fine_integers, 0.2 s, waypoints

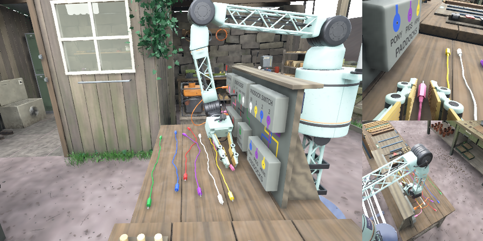R 567 330 27, -13 86 -50, 99 16 0, 24. Camera 756 1141 494, 2 -95 -32, -100 -1 -4
56718,32970,2695,-14347,-16780,-8316,2360

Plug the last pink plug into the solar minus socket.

56623,32938,2695,-14347,-16780,-8316,0
